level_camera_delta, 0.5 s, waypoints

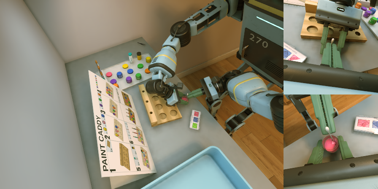R 177 663 442, 76 65 6, 7 1 -100, 35. L 196 625 438, -90 44 -8, -8 0 100, 1. Base. Camera 683, -7 80 59, 100 8 0

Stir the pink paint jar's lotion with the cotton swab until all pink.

R500500500500500500496 L490500495500500500499 B500500500
